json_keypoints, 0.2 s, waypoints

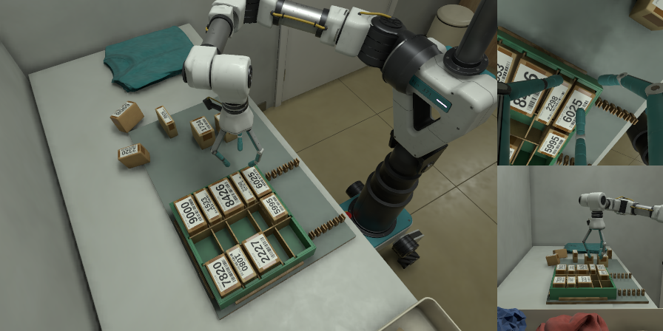R 506 -196 124, -1 0 -100, -100 2 1, 58, tips 0 -35 200, 31 18 200, -30 18 200. Base. Camera 751 302 875, -28 -50 -82, -87 50 -1
{"arm": {"points": [507.6, -195.9, 244.1, 545.1, -196.3, 123.7, 467.5, -194.7, 124.5], "thumb": [0.0, -34.9, 200.0], "index": [30.6, 18.4, 200.1], "middle": [-30.0, 18.2, 200.0]}, "base": [0.0, 0.0, 0.000]}

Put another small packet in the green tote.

{"arm": {"points": [476.9, -285.1, 245.8, 513.3, -286.1, 125.3, 437.5, -283.6, 126.3], "thumb": [0.0, -34.5, 199.2], "index": [29.3, 17.1, 199.3], "middle": [-30.0, 17.5, 199.2]}, "base": [0.0, -0.2, 0.000]}
